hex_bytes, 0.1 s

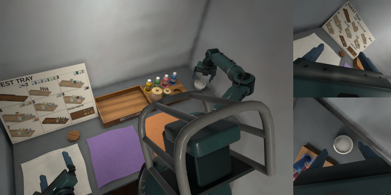R 419 819 921, 3 99 14, 97 0 -23, 96. L -284 743 294, -52 23 82, 64 -53 55, 110. Base. Camera 903, 6 74 67, 100 -8 0

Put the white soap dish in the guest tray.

7F981183A800800800201800800800800800800000800800800
